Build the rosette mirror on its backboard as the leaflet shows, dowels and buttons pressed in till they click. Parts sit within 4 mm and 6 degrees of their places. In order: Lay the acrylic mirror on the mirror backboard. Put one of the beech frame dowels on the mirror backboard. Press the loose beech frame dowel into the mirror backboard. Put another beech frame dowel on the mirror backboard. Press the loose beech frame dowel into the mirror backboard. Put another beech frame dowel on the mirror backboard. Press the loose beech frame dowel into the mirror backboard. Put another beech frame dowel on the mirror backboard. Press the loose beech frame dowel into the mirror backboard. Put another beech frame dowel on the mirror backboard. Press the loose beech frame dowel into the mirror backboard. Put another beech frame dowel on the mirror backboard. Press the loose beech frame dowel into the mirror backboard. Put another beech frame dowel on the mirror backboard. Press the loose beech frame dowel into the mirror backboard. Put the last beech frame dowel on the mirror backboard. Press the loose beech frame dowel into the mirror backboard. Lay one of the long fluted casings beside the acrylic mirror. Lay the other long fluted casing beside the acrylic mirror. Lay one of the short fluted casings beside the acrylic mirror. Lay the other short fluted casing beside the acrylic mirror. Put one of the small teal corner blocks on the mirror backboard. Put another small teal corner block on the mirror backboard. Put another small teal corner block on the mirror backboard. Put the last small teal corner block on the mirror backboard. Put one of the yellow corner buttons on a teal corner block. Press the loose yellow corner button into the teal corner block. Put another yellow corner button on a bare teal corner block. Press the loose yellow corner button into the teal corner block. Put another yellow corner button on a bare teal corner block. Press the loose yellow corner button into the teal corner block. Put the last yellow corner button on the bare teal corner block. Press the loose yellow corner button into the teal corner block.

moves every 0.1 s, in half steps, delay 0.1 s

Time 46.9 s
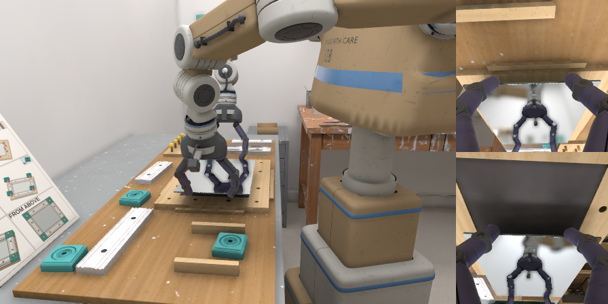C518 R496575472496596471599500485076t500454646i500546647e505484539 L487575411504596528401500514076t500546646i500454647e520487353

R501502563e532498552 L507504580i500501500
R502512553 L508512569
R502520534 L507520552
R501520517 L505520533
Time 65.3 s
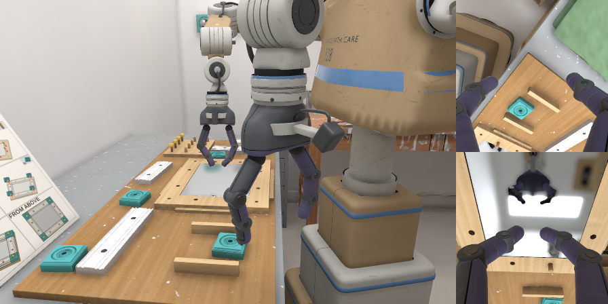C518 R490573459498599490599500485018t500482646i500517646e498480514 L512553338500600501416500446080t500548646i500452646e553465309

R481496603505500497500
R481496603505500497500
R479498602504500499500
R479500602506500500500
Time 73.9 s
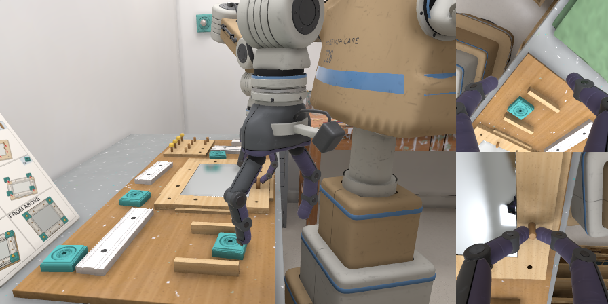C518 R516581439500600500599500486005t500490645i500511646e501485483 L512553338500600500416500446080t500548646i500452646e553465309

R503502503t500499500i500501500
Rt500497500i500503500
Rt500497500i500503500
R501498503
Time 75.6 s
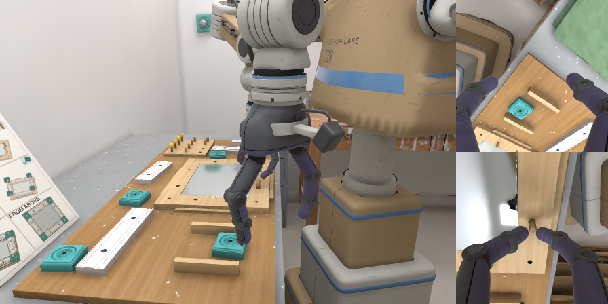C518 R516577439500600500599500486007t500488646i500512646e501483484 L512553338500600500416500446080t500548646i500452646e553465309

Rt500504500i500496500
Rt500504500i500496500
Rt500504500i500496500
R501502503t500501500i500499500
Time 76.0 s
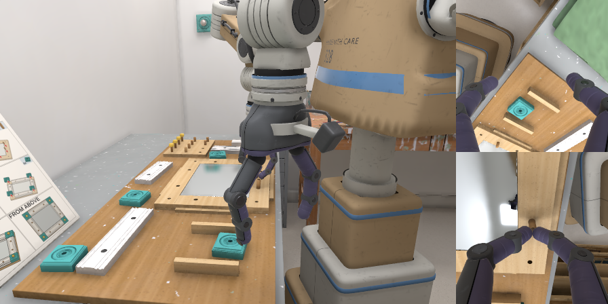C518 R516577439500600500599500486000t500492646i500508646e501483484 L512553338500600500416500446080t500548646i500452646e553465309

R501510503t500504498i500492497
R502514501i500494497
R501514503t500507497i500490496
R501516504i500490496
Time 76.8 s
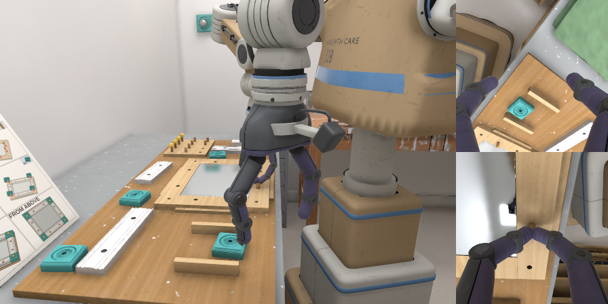C518 R516580439500600500599500486000t500494645i500506645e501485483 L512553338500600500416500446080t500548646i500452646e553465309

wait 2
R501488504t500508496i500487494
R498468512t500500499i500496498e497470510
R488460538t500491501i500507501
R479466567t500489501i500511501
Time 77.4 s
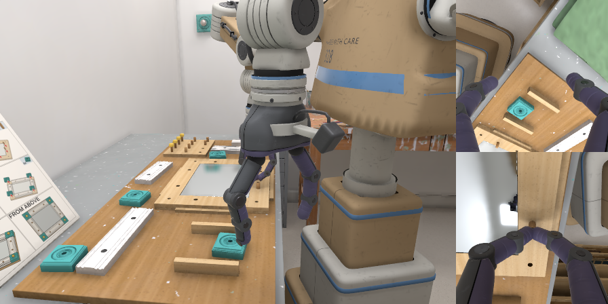C518 R516577440500600500599500486000t500494645i500506645e501482484 L512553338500600501416500446080t500548646i500452646e553465309

R468478589
R464490598
R464496598t500498500
R464496596
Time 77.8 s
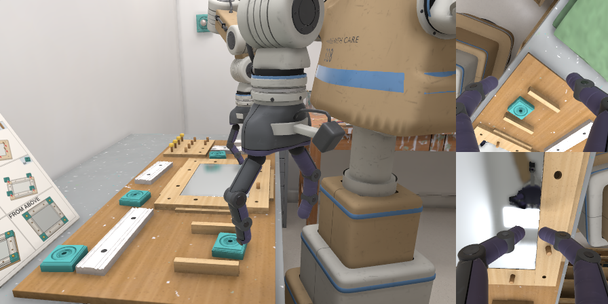C518 R508573460500600499599500486017t500483646i500516646e498478508 L512553338500600501416500446080t500548646i500452646e553465309

R466498598
R465498600
R466498598e525492587
R463498600e532492587
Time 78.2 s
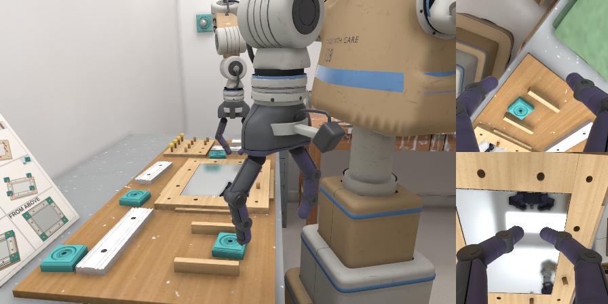C518 R500573481500600500599500486018t500482646i500517646e502477530 L512553338500600501416500446080t500548646i500452646e553465308

R463498600e536498580
R464498598e539500577
R464498596e537500562
R464498596
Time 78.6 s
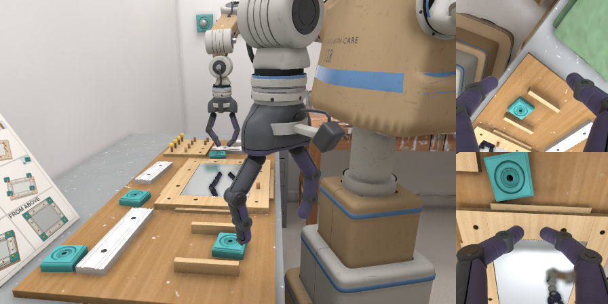C518 R492573503500600499599500486018t500482646i500517646e511476548 L512553338500600500416500446080t500548646i500452646e553465309

R464498598
R464498596
R464498598
R464498596
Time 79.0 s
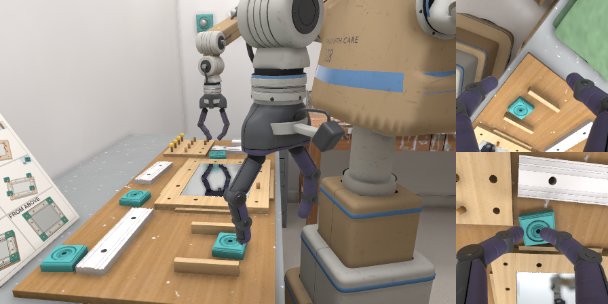C518 R484573524500600499599500486018t500482646i500517646e519477557 L512553338500600500416500446080t500548646i500452646e553465309

R466504590
R471510579502502501500
R480516557
R490518532
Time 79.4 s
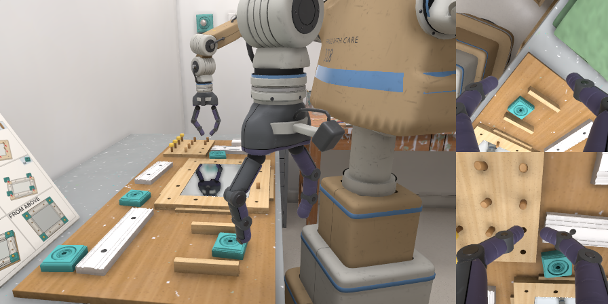C518 R478574541501600499599499485018t500482646i500517646e521479560 L512553338500600500416500446080t500548646i500452646e553465309

R496510513
hold
hold
hold
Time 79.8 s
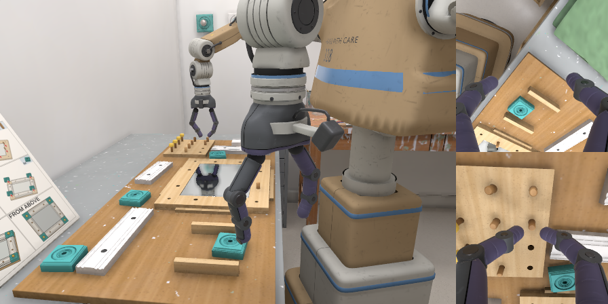C518 R476577546500600500599500485018t500482646i500517646e521480559 L512553338500600500416500446080t500548646i500452646e553465309

R503498499
hold
R503500499
R503506497
R503514497500498500500
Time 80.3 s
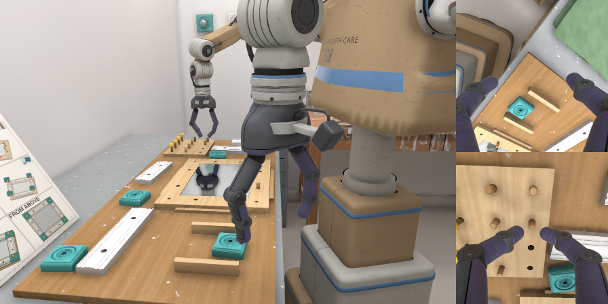C518 R476578546500600500599500485018t500482646i500517646e521481559 L512553338500600500416500446080t500548646i500452646e553465309

R503522497
R501522496e494522494 Le495500503
R503516499e495520496
R504510501e497514497
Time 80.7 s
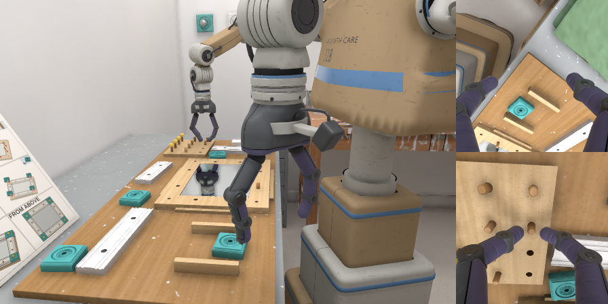C518 R476582545500600500599500486018t500482646i500517646e520484559 L512553338500600500416500446080t500548646i500452646e553465309

hold
hold
hold
Rt500505500i500495500
hold
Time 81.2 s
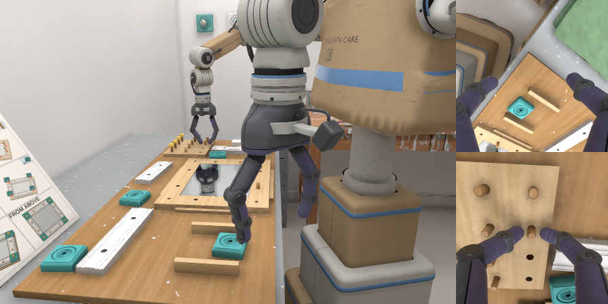C518 R476584545500600500599500486018t500482646i500517646e520485559 L512553338500600500416500446080t500548646i500452646e553465309

Rt500505500
Rt500505500i500495500
Rt500505500i500495500
Rt500501499i500497499
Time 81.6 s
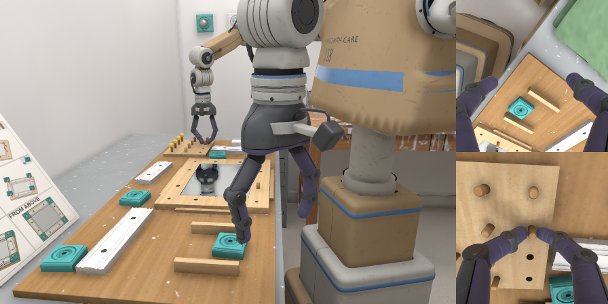C518 R476584545500600500599500486007t500488646i500512647e520485559 L512553338500600500416500446080t500548646i500452646e553465309

Rt500505497i500491496
Rt500509495i500486493
Rt500511495i500485492
Ri500485493
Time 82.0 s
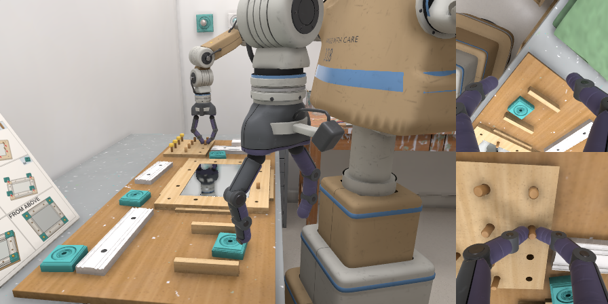C518 R476584545500600500599500486005t500489645i500510646e520485559 L512553338500600500416500446080t500548646i500452646e553465309

hold
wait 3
R503496497
hold
hold
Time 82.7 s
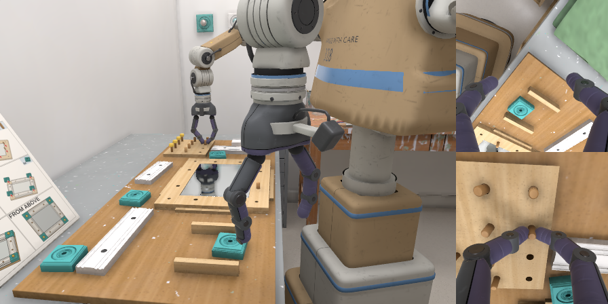C518 R476584545500600500599500486005t500489645i500510646e520485559 L512553338500600500416500446080t500548646i500452646e553465309

hold
R503488499
R503478499
R503464499
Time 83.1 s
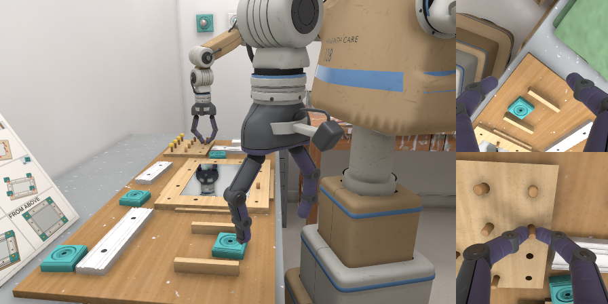C518 R476583545500600500599500486005t500489645i500510646e520484559 L512553338500600500416500446080t500548646i500452646e553465309

R504454495
R516452476
R530456451
R542470431
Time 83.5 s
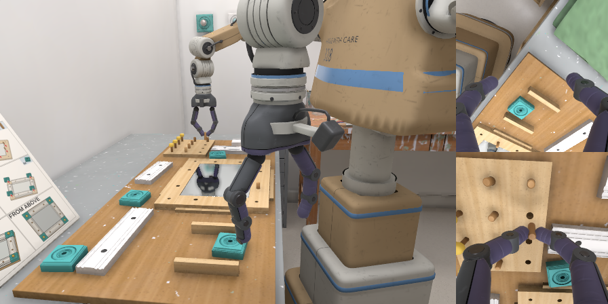C518 R478574541500600500599500486005t500489645i500510646e523480561 L512553338500600500416500446080t500548646i500452646e553465309

R551484417
R552494413
R552498412
R552498412e468492469
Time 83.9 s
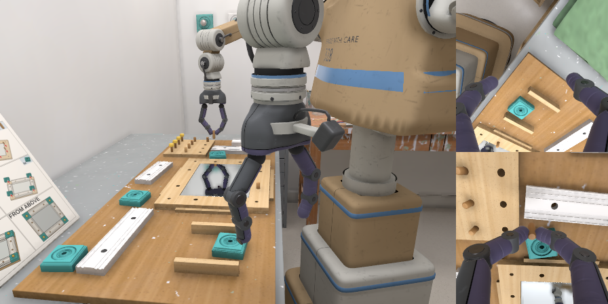C518 R487571526499600500599501486005t500489645i500510646e521480560 L512553338500600500416500446080t500548646i500452646e553465309

R552498412
R552498413
R552500412
R549504421
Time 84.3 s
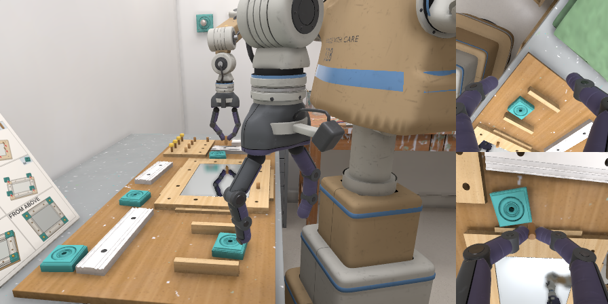C518 R497571506500600501599501486005t500489645i500510646e513479551 L512553338500600500416500446080t500548646i500452646e553465309

R545510430
R532516449498502499500
R517518472
R507512490
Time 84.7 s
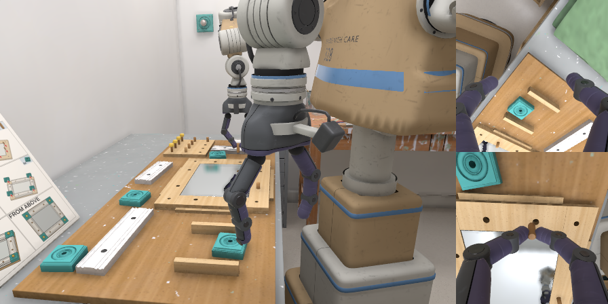C518 R506573491500600500599500485005t500489645i500510646e505481539 L512553338500600500416500446080t500548646i500452646e553465309

R504504499
hold
hold
hold
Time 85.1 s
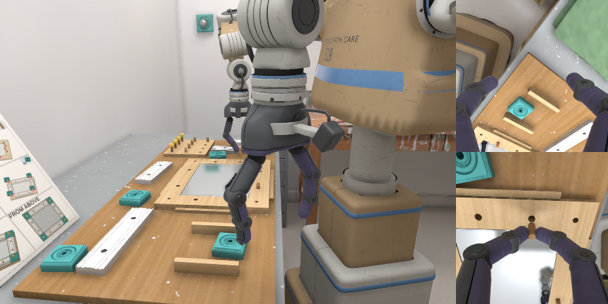C518 R507575490500600500599500485005t500489645i500510646e505483537 L512553338500600500416500446080t500548646i500452646e553465309

hold
hold
R501498503
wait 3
R501506503
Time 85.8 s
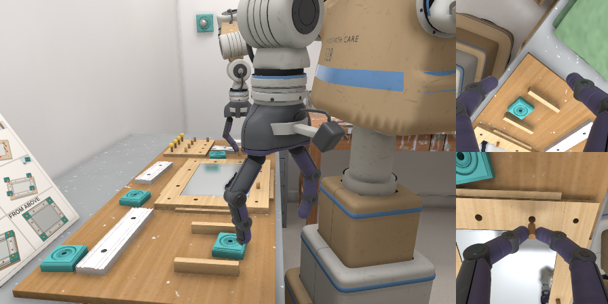C518 R507575490500600500599500485005t500489645i500510646e505483537 L512553338500600500416500446080t500548646i500452646e553465309

R501514503
R503518503e498510493
R504520501e497508495
R502518501
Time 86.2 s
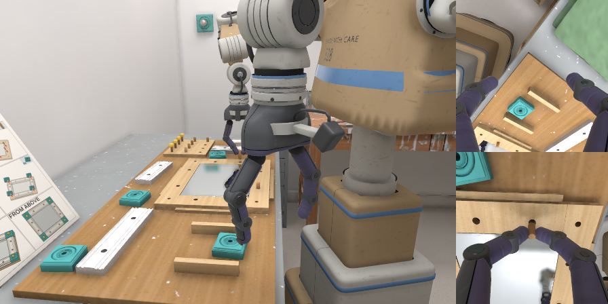C518 R507578490500600500599500485005t500489645i500510646e505485537 L512553338500600500416500446080t500548646i500452646e553465309

R502514501t500508497i500489496
Rt500503499i500496499
Rt500499500i500501500
R501500503t500497500i500503500
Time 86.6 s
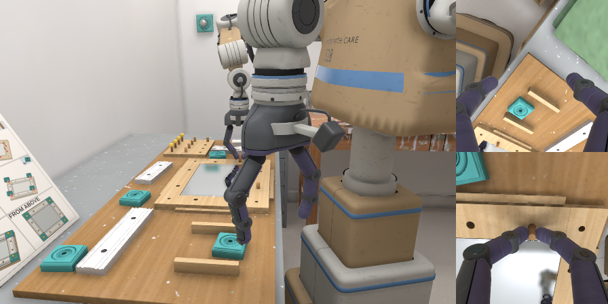C518 R507581490500600500599500485005t500489646i500511646e504486537 L512553338500600500416500446080t500548646i500452646e553465309

Rt500497500
hold
hold
R502488501
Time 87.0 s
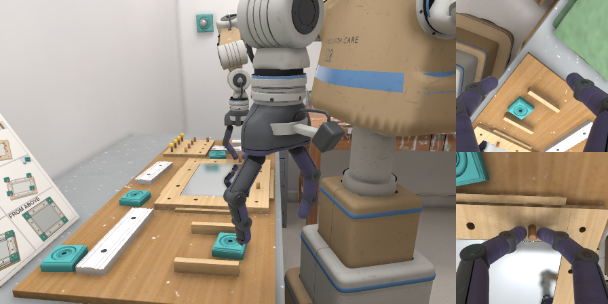C518 R507582490500600500599500485011t500486646i500513646e504487537 L512553338500600500416500446080t500548646i500452646e553465309

R502478501t500499500i500501500
R502476501
R502480501i500502500
R502488501
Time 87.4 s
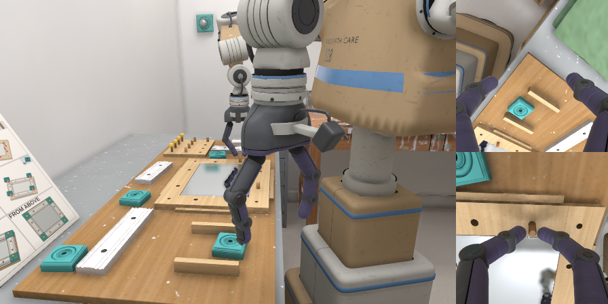C518 R507578490500600500599500485013t500485646i500514646e505484537 L512553338500600500416500446080t500548646i500452646e553465309

Rt500499500
hold
Rt500504500i500496500
hold
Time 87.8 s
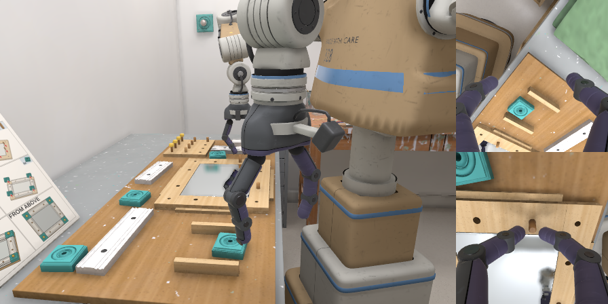C518 R507577490500600500599500485015t500484646i500515646e505484537 L512553338500600500416500446080t500548646i500452646e553465309

hold
Rt500504500i500496500
R502498501t500504500i500496500
Rt500504500i500496500
